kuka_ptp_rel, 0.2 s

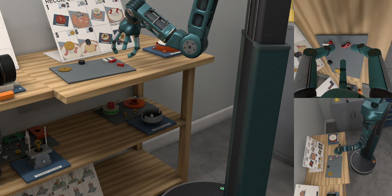R joints 26 4 120 -40 -87 -118, 397 -245 77, 25 -19 -95, 9 98 -17, 50, tips 0 -33 152, 29 17 153, -29 17 152. Torso joints 722. Base. Camera 351 1373 555, -3 -92 -40, -100 3 2

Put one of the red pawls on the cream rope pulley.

PTP_REL {A1 0.36, A2 2.61, A3 -3.60, A4 -0.27, A5 -2.64, A6 0.67}
GRIP(49.6)
